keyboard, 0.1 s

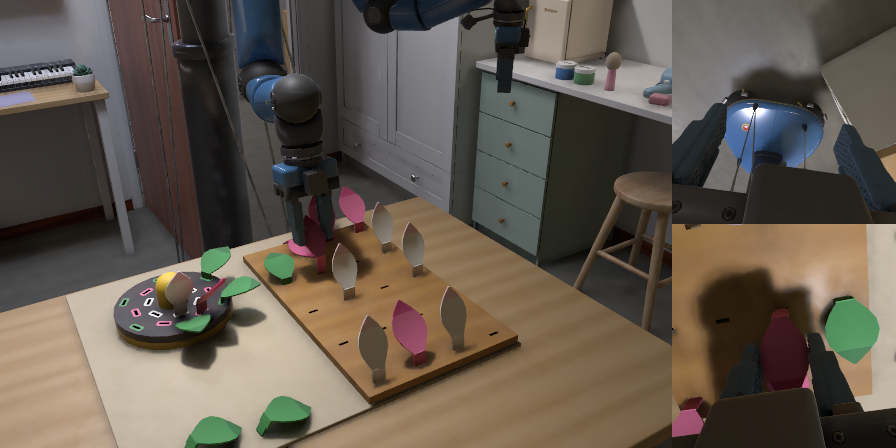R -55 501 956, 7 99 -13, -88 0 -48, 40. L 364 390 1457, 0 100 0, -19 0 -98, 94. Base. Camera 581, -1 45 89, 100 3 0

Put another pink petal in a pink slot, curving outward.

R> a9 r8 s6 i1 e5 x4
